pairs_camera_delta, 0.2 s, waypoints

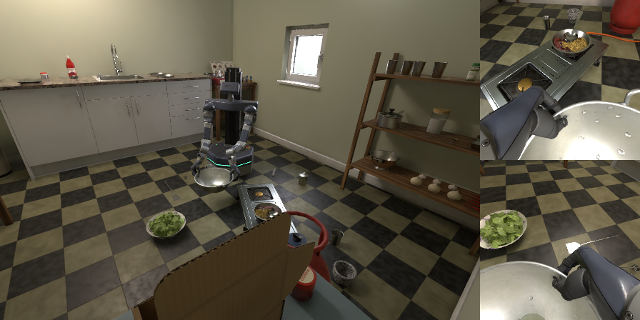R -369 143 1947, 24 97 -4, -96 24 15, 0, tips 15 37 123, 21 49 124, 7 47 122, -13 48 121, -28 50 109. L -69 174 1899, -44 90 6, -89 -44 14, 0, tips 16 -39 124, 21 -51 126, 5 -49 122, -13 -47 122, -27 -49 109. Base. Camera 1241, 3 -90 -44

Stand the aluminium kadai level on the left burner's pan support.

R: position x=+21 y=+3 z=-33 rotation rx=-0.4 ry=-1.4 rz=-0.7 thumb thumb_x=+5 thumb_y=+42 thumb_z=-26 index index_x=-2 index_y=-25 index_z=-15 middle middle_x=-2 middle_y=-9 middle_z=-5 little little_x=+0 little_y=+0 little_z=+0 | L: position x=+29 y=+0 z=-26 rotation rx=-0.4 ry=-1.4 rz=-0.7 thumb thumb_x=+5 thumb_y=-44 thumb_z=-29 index index_x=-3 index_y=+30 index_z=-17 middle middle_x=-1 middle_y=+7 middle_z=-5 little little_x=+0 little_y=+0 little_z=+0 | base forward=+0 left=+0 turn_left=+0.0
